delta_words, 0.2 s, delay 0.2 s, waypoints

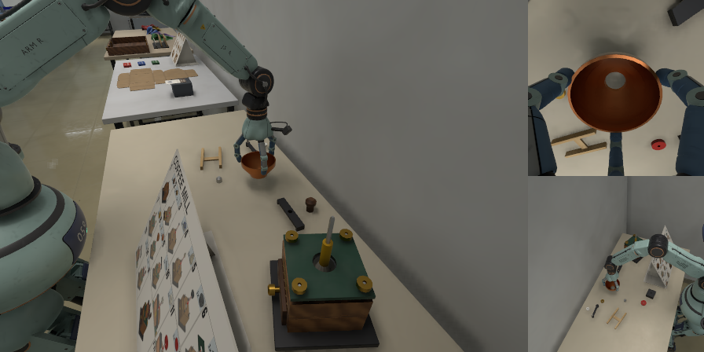R -22 454 734, 0 100 0, -69 0 -73, 105, tips 0 -62 147, 52 29 147, -52 30 146. Base. Camera 1303, 0 57 82, 100 1 0

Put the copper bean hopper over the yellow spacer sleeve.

R right 21 up 72 near 67 tipaway 0 close 15t500511500i485492500m517490500 B500501500
